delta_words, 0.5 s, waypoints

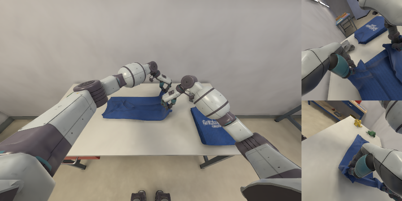R 129 609 476, 3 100 -1, -100 3 -1, 0, tips 20 47 153, 31 63 155, 7 62 153. L 130 607 666, 8 100 1, -100 8 -2, 0, tips 21 -45 154, 30 -64 155, 4 -62 154. Base. Head 0 48. Camera 1542, 0 74 67, 100 0 0

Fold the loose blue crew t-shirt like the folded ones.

R left 57 up 51 tipright 2t506536483i497474488m500490495 L left 57 up 52 near 1 ccw 1 tipright 2t505461483i499526487m503510494 B500500500
